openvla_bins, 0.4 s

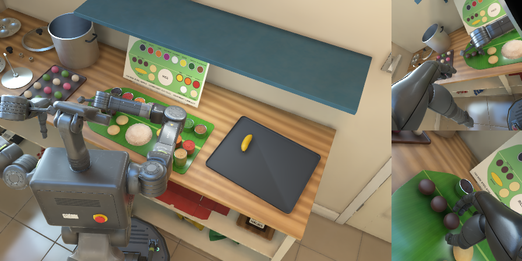R -396 -92 1650, -3 59 80, 6 -80 59, 48, tips 15 15 125, 24 78 125, 6 78 125, -10 40 66, -22 39 60. L -518 -31 1235, -3 60 80, -5 80 -60, 96, tips 15 12 123, 21 -106 124, 4 -106 125, -13 -107 122, -28 -104 102. Base. Camera 1307, 3 -60 -80

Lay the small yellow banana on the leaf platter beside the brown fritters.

161 117 100 128 118 115 128 128 128 128 128 128 128 128 128 128 128 128 128 128 128 128 128 128 128 128 128 128 255 128 128 128 128 128 128 128 128 128 128 128 128 128 128 128 128 128 128
